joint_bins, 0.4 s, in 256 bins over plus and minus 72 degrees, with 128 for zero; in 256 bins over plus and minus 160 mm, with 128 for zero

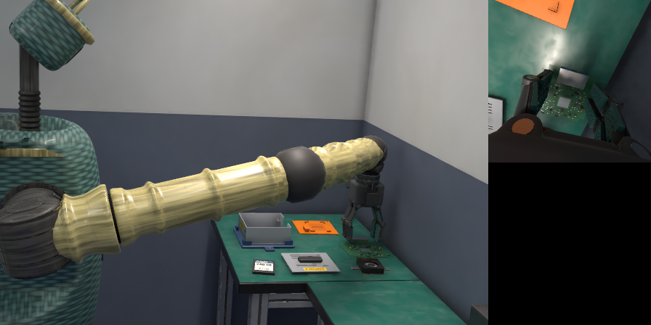R joints 103 -1 73 54 110 86 -35, 901 170 835, 0 -2 -100, 100 -5 0, 69. Torso joints 442. Base. Camera 146 -1425 1430, 24 94 -23, 97 -23 6

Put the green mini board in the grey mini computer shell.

127 128 128 128 128 127 128 156 128 128 128 128
